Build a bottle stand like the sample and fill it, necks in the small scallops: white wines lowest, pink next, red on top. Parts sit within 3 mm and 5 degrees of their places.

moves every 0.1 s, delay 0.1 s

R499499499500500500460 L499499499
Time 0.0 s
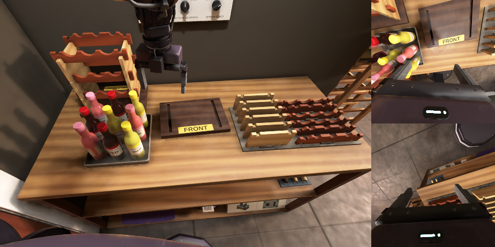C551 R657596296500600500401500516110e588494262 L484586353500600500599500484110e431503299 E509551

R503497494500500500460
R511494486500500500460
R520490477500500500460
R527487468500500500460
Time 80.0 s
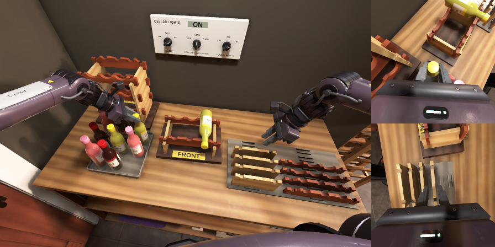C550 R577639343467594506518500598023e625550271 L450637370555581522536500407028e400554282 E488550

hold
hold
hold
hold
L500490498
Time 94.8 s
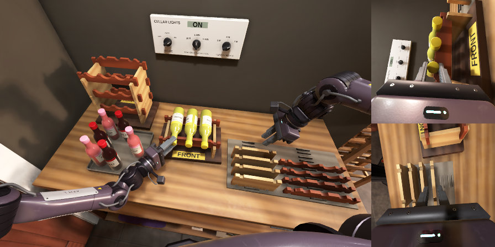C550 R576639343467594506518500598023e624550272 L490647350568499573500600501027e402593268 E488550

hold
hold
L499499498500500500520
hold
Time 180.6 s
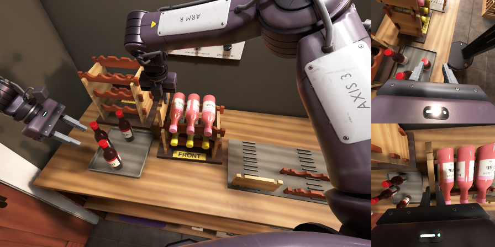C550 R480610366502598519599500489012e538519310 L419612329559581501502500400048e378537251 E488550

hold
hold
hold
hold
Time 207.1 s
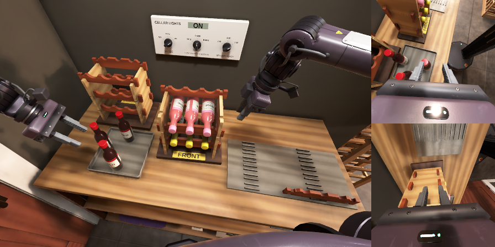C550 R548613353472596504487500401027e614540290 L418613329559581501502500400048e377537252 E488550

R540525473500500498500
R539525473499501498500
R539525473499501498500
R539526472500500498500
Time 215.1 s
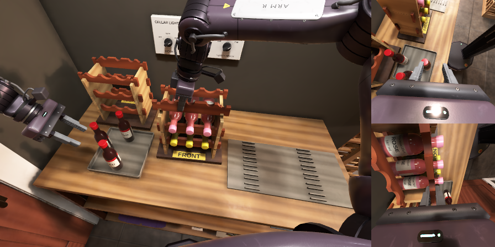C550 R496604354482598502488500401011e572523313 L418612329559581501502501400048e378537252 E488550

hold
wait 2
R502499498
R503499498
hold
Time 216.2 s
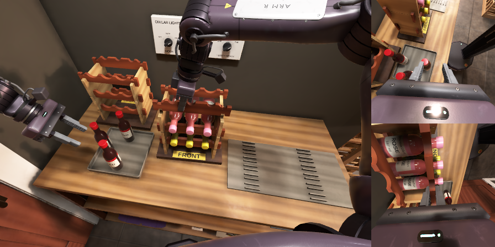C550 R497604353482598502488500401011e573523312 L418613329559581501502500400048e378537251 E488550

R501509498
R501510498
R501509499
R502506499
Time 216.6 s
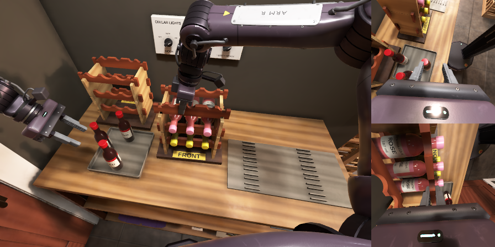C550 R497608353482598502489500401011e573525313 L418613329559581501502500400048e378537251 E488550

R502506499
R502507499
R502506499
R501503499
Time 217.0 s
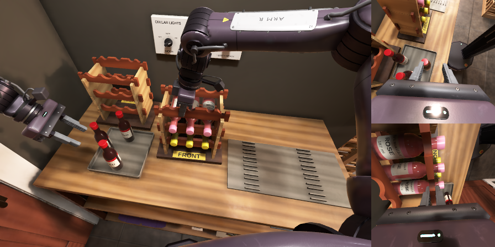C550 R497611353482598502488500401011e573526314 L418613329559581501502500400048e378537252 E488550

hold
hold
R501500499500500500515
hold
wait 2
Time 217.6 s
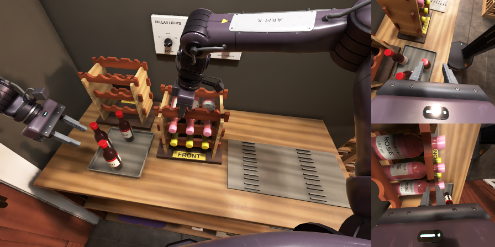C550 R497612353482598502488500401011e572527314 L418613329559581501502500400048e378537252 E488550

hold
hold
L502499499
R502490498 L504505502500500503500
R502479499 L508514507500500506500
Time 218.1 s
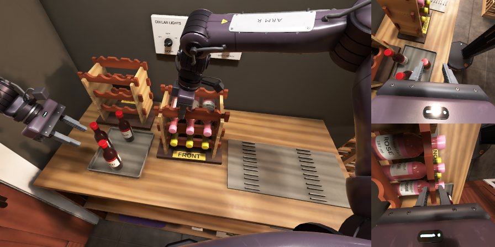C550 R497612353483598502488500401026e572527314 L418613329559581501502500400048e378537252 E488550

R502469501e497485495 L513522511500500509500
R503463504502500501500e497481493 L515528514500500512500
R505459513506500501500 L514526513500500511500
R507460523509500502500 L510518509500499508500
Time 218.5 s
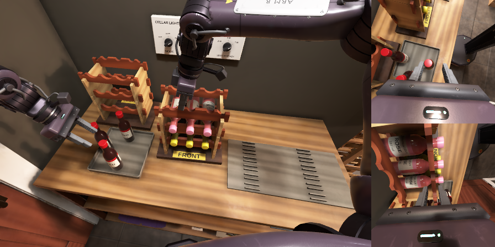C550 R497600354482598503488501401026e573521311 L423622334548588501501500400048e382538259 E488550

R508461530512500503500 L506509505501499505500
R509462533514500503500
R509462535514500503500
R509464536514501503500 L500499498500500500500
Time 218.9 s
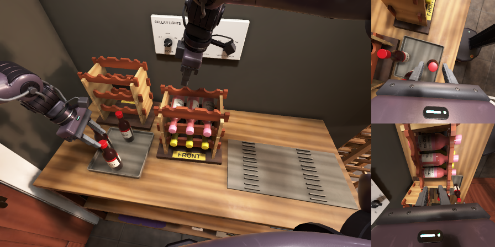C550 R500582367478596520488518402026e575515307 L425628337541591501502501400048e384539263 E488550

R509465537515501503500e501491494 L500499499
R509464537516500503500
R509464536515500503500
R510466535514500503500
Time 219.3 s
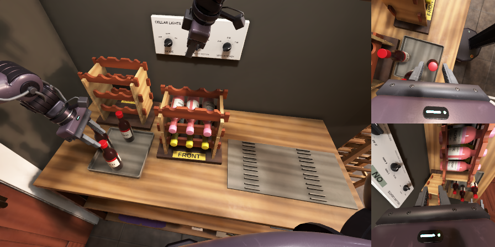C550 R504567384474588541486538409026e577511304 L425628337541591501502501400048e384539264 E488550

R508471528512500503500
R506479520509501502500
R503488510506500501500
R501496502
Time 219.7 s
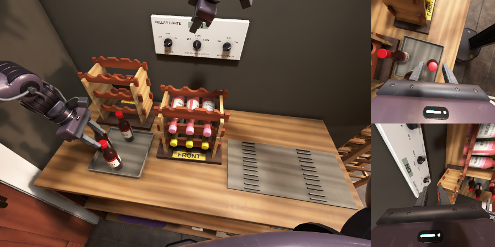C550 R507554397471578555484553417026e578510304 L425627337541591501502501400048e384539264 E488550

R501499499
hold
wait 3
R500500498
hold
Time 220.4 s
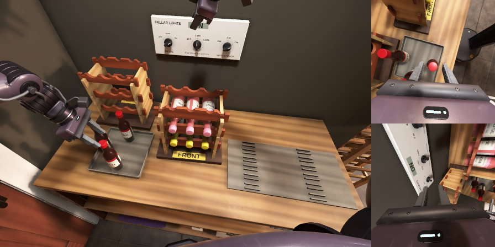C550 R507553398471577557485555418026e578510303 L425627337541591501502501400048e384539264 E488550

R500500498
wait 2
L501510498
L501521498
L501524499
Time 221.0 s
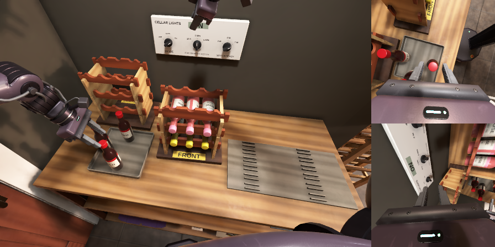C550 R507554398471577557485555418026e578510304 L425629337541591501502501400048e384539264 E488550

L501520500
L501512499
hold
hold
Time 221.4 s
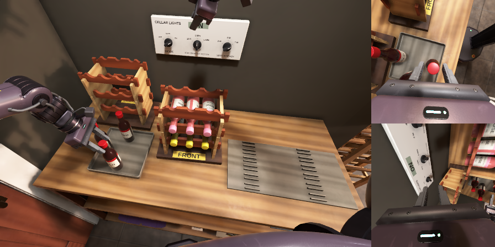C550 R507554398471577557485555418026e578510303 L425638337541591501502500400048e385544266 E488550

L500498498500500500460
L500499498500500500460
L500499499500500501460
hold
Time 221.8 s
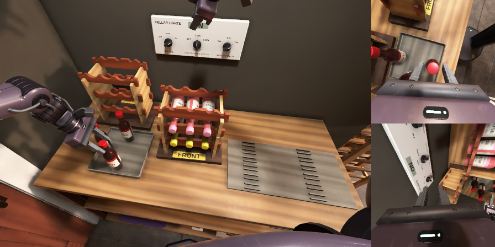C550 R507553398471577557485555418026e578510304 L425638337541591501502500400048e384544266 E488550

L501499499500500500500
L501500499500500500460
hold
hold
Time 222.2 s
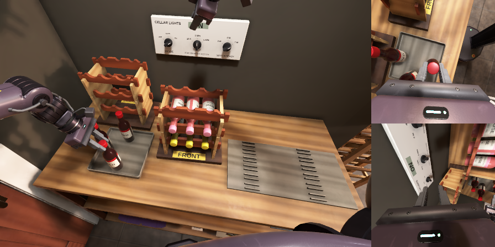C550 R507554398471577557485555418026e578510304 L425638337540591501502500400027e385543266 E488550

hold
hold
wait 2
L501489499
L503477499502500500500
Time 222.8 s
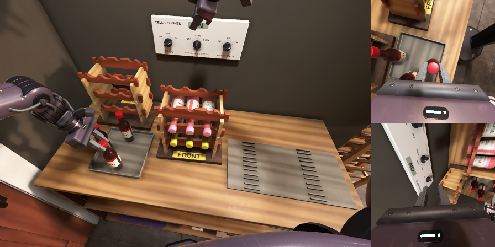C550 R507554398471577557485555418026e578510304 L425638337540591501502500400027e385543266 E488550

L511465501508500500500
L519460501513500500500e489489480
L524461502516500499500e489492479
L526466503518500499500e490494479
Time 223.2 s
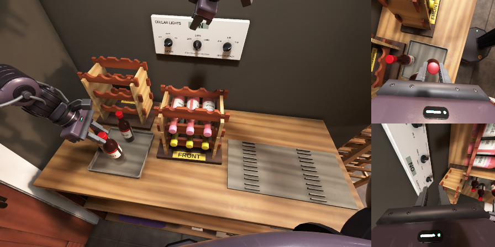C550 R507554397471577557485555418026e579510303 L431623337540591514502514401027e381539259 E488550

L527469503518500500500e492497482
L527470504518501500500
L526470504518501500500
L526471503518500500500
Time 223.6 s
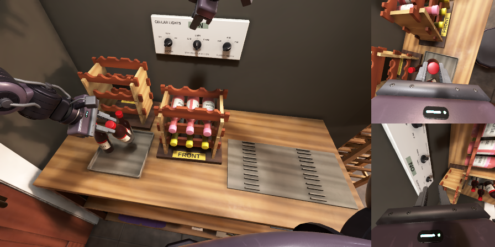C550 R507553398471577557485555418026e578510304 L440612339540585535502538407027e377538250 E488550

L527471502518500500500
L528471502519501500500
L528471502519501500500
L528473502518501500500
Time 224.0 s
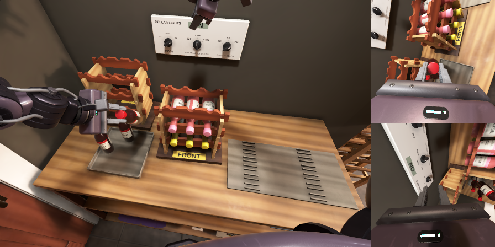C550 R507553398471577557485555418026e578510304 L453598341539570560501565424027e375538246 E488550

L530474501518501500500e502499506
L532476501519501500500e505499512
L537479500519501500500e506501517
L541483498518502499500e509504523
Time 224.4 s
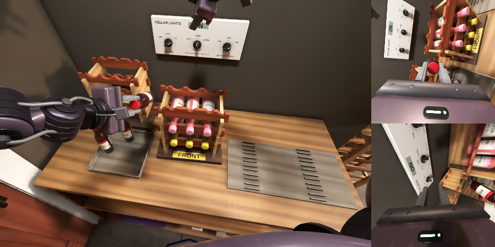C550 R507554398471577557485555418026e578510304 L467588343540551576500583445027e376538248 E488550

L547488498518503499500e514509532
L551495499518503500500e522513542
L553501501517504500500e528517546
L552506503516504499500e535518549
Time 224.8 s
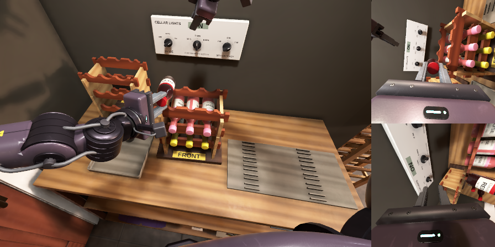C550 R507554398471577557485555418026e578510304 L485584342543531585499594466027e382542262 E488550

L551511503514503499500e546520549
L550514503514503499500e554521548
L548516504513504499500e556522540
L544517504512503499500
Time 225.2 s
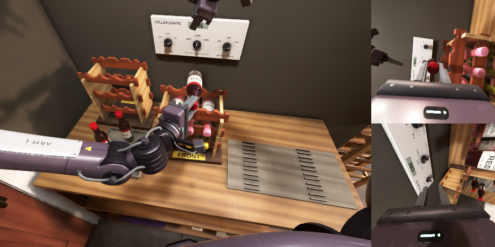C550 R507554398471577557485555418026e578510303 L510590344548510587499599489027e401550282 E488550

L531516502509502499500e538530517
L517514499506502499500e520529506
L504507499e507518501
L499500499502500499500e501507499
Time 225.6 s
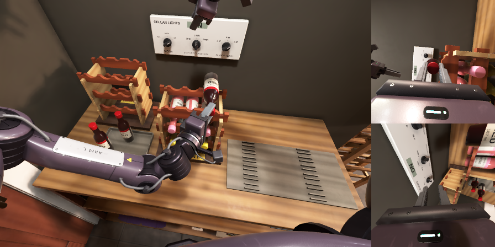C550 R507554398471577557485555418026e577510303 L522598346551501586499600499027e417562291 E488550

hold
hold
hold
hold
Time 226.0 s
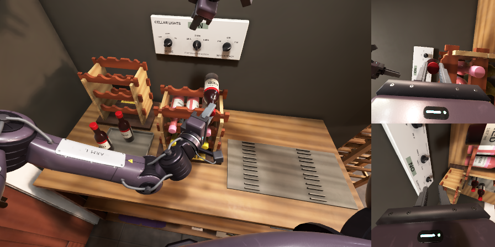C550 R507554398471577557485555418026e578510304 L522598346550501586500600499027e418563291 E488550

L499498498
hold
L499499498
L498505499e500512498
L498511499503500500500e499521495
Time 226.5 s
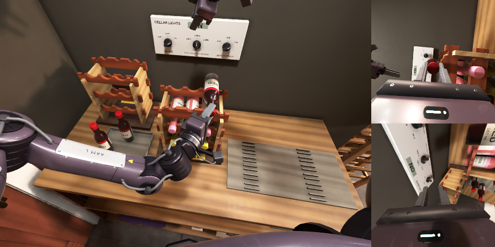C550 R507554398471577557485555418026e578510303 L522598346551501586500600499027e418563291 E488550

L498511499e501518496
L499507499503500499500
L499503499
hold
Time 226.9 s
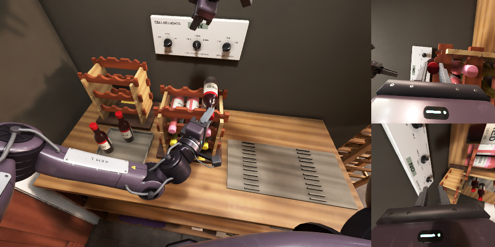C550 R507554398471577557485555418026e578510303 L522603346551499586500600502027e418570289 E488550

L499499498
hold
hold
L499499498500500500520
hold
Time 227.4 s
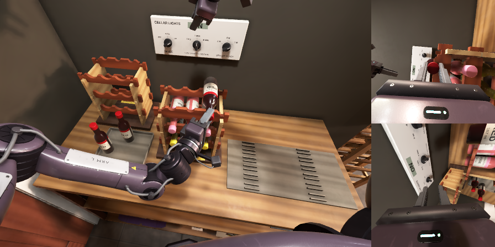C550 R507554398471577557485555418026e578510304 L522603346551499586500600502027e418571289 E488550

hold
hold
hold
hold
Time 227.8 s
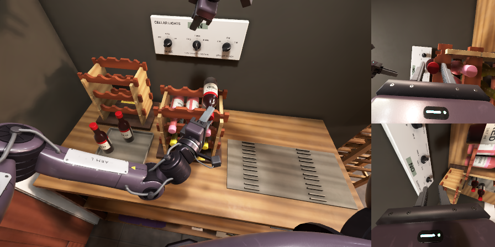C550 R507554398471577557485555418026e578510304 L522603346551499586500600501047e418570289 E488550

L498500497
L494499489e492506495
L488498481e484511490
L484498481498500500500
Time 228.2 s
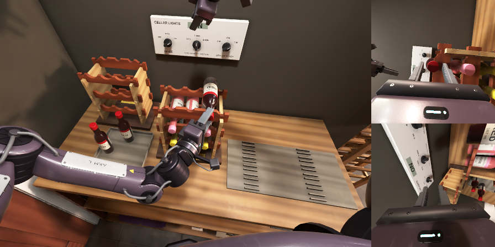C550 R507554398471577557485555418026e577510303 L520603343551499586500600501047e417572288 E488550

L481498487496499499500
L474499496492498497500
L467501502487498496500
L462501506484498496500e457472477
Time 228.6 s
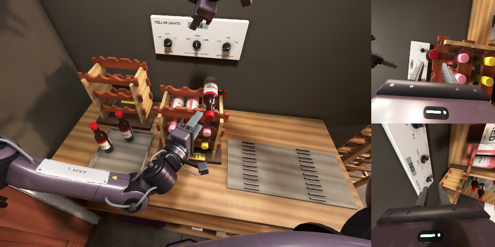C550 R507554398471577557485555418026e578510304 L510603340549506587503600492047e407571284 E488550

L460501507483498496500e458469473
L461501507483498496500e462473470
L462502507483498496500e467475467
L462503508482498496500e474478471
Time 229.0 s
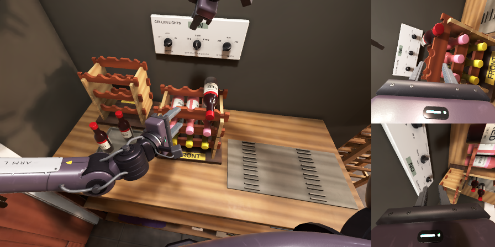C550 R507553398471577557485555418026e578510304 L493603344547525585510594467047e390560272 E488550

Re496501502 L462505509482498496500e480480474
L463506510482498496500
L465506511482498496500
L466509512482498496500
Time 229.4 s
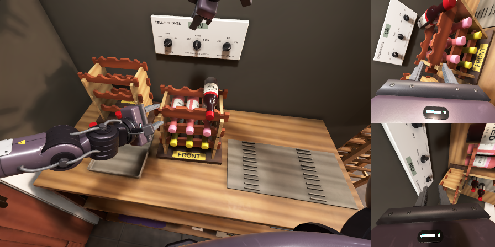C550 R507553398471577557485555418026e578510304 L477605349547543577517581444047e380551260 E488550

L467511514482497496500
L469513515482497497500
L470513516483498497500
L471514517483498496500e508494513
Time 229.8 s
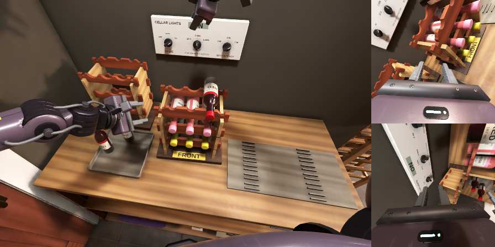C550 R507554398471577557485555418026e578510304 L462611355547560565524562425047e379548257 E488550

L471515518483498496500
L472515517483498496500
L472515517482498496500
L472514517483498496500
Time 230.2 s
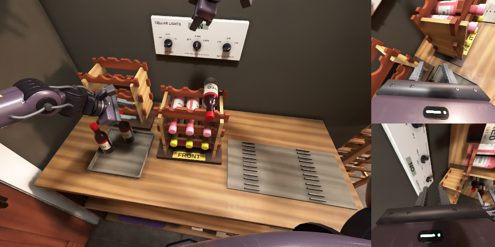C550 R507554398471577557485555418026e578510304 L451618362550570551529542414047e382547262 E488550

L473514517483498496500
L472515517483498497500
L473513516484498497500
L479509513487498497500
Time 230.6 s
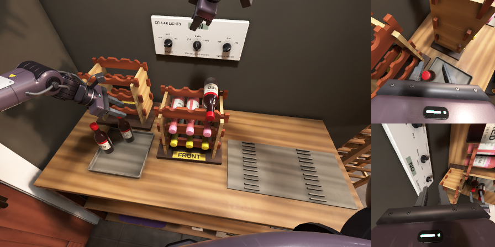C550 R507554398471577557485555418026e578510304 L437625371553579530534512407047e391547273 E488550

L486505509491498498500
L492502503
hold
hold
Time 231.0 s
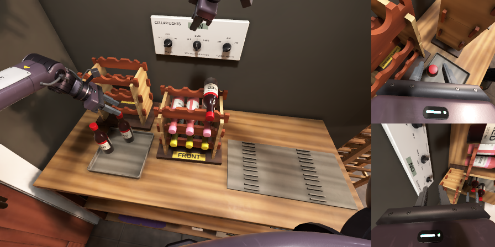C550 R507554397471577557485555418026e578510303 L431627375555580522536501407047e401549282 E488550

hold
hold
L501500499
L501500498499500500500
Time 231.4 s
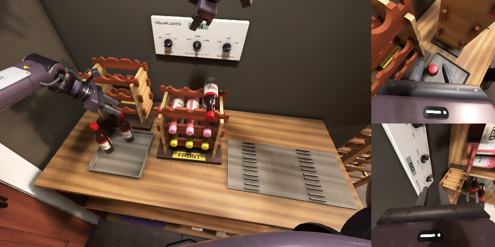C550 R507554398471577557485555418026e578510303 L431627375555581522536501407047e401549282 E488550

hold
hold
hold
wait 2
L501498497
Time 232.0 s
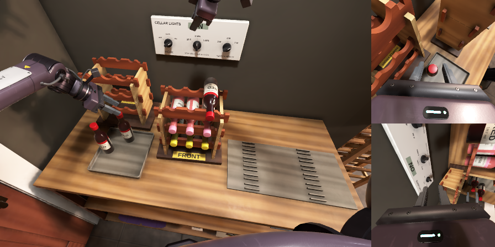C550 R507554397471577557485555418026e578510303 L431627375555581521536500407047e401549283 E488550

hold
L500499498
hold
hold
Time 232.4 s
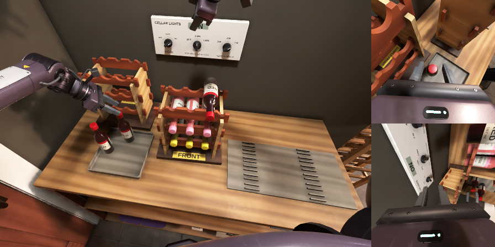C550 R507554398471577557485555418026e578510303 L431627375555581521536500407047e401549282 E488550

L502510498
L502521498
L501524498
L500521498
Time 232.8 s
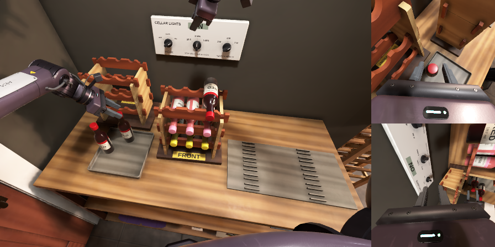C550 R507554398471577557485555418026e578510303 L431632375555581521536500407047e402551283 E488550

L501512498
hold
hold
L500499497500500500460
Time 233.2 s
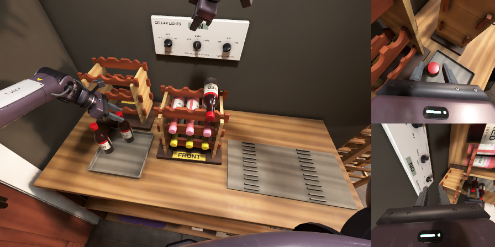C550 R507554397471577557485555418026e578510303 L432638375555581521536500407047e404555284 E488550

L500499498500500500460
L500500498500500500460
hold
L501499498500500500462
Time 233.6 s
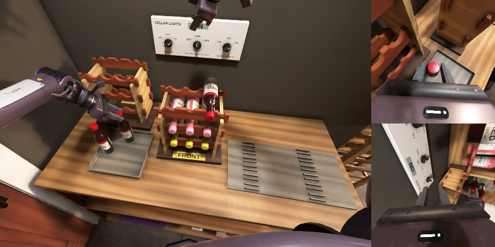C550 R507554398471577557485555418026e578510303 L431638375555581521536500407031e404555284 E488550

hold
hold
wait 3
L501488497501500500500
L503477496502500501500
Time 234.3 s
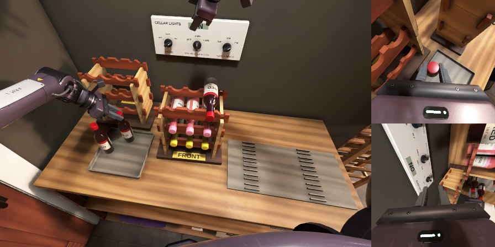C550 R507554397471577557485555418026e578510303 L432638374555581521536500407027e404555284 E488550

L509469491506501502500
L516465485511503503500e472481476
L520464482515504504500
L523467481516505505500
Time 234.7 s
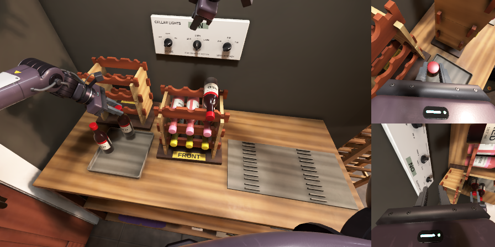C550 R507553397471577557485555418026e579510303 L436624371552580530533513407027e394547276 E488550

L525470481516505505500
L526472482517505504500
L525473483517504504500
L524473483517504504500
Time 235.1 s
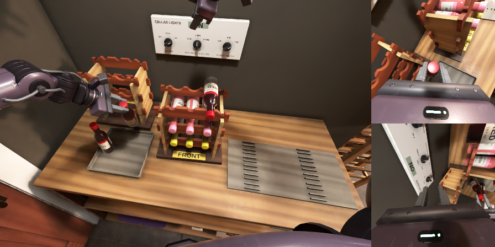C550 R507553398471577557485555418026e578510303 L446612364548574547525539412027e383543264 E488550

L524473484517505504500
L523474486517505504500e495496490
L521475489517504503500
L521475491518504503500
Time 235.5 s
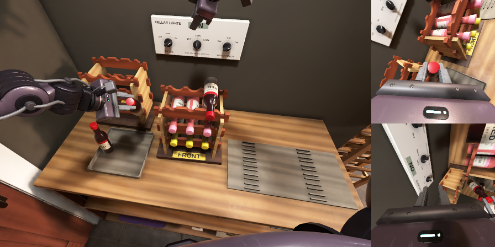C550 R507553398471577557485555418026e578510303 L455602358547565560518560422027e379542256 E488550

L521477492518505503500
L520477494518505503500
L520478495518504503500
L521479496518504502500
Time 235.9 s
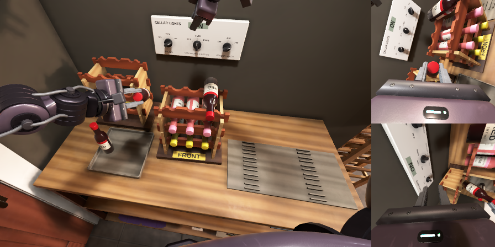C550 R507554398471577557485555418026e578510304 L465592355549547573509581442027e377543253 E488550

L524482495518505502500e504504508
L527486494518505502500
L533492493518506501500
L539500492517507501500
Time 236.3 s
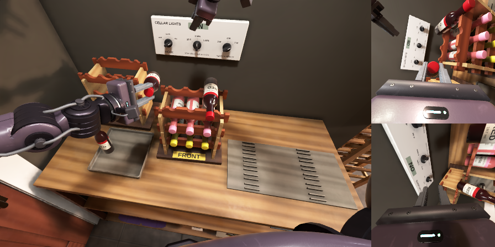C550 R507554398471577557485555418026e578510304 L476585354553528580503594466027e378546254 E488550

L544507490516508500500
L547512489516508500500e523525534
L546517488515508500500e528527535
L543519489514508499500e529529530
